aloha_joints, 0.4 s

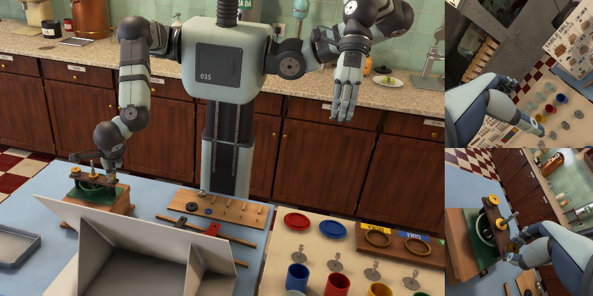R joints 114 -9 14 72 57 -71 119, 466 -196 161, -1 0 -100, -89 -46 1, 18, tips 14 24 104, 20 54 105, 6 55 105, -8 34 50. L joints 170 61 47 111 79 -16 -47, 438 345 444, 0 0 -100, -100 0 0, 81, tips 13 10 103, 18 -89 104, 3 -89 105, -11 -90 102. Torso joints 815. Base. Camera 1241 282 776, -84 -19 -51, -25 97 6
[2.967, 1.068, 0.819, 1.930, 1.387, -0.288, -0.813, 1.00, 0.013, 0.010, 0.103, 0.018, -0.089, 0.104, 0.003, -0.089, 0.105, -0.011, -0.090, 0.102, 1.993, -0.159, 0.250, 1.263, 0.996, -1.247, 2.086, 0.22, 0.014, 0.024, 0.104, 0.020, 0.054, 0.105, 0.006, 0.055, 0.105, -0.008, 0.034, 0.050, 0.815, 0.000, 0.000, 0.000]

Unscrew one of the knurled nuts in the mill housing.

[2.965, 1.063, 0.821, 1.928, 1.386, -0.291, -0.811, 1.00, 0.013, 0.010, 0.103, 0.018, -0.089, 0.104, 0.003, -0.089, 0.105, -0.011, -0.090, 0.102, 2.183, -0.260, 0.306, 1.671, 0.867, -0.702, 1.663, 0.04, 0.014, 0.039, 0.099, 0.019, 0.045, 0.102, 0.005, 0.047, 0.102, -0.008, 0.035, 0.048, 0.814, 0.000, 0.000, 0.000]
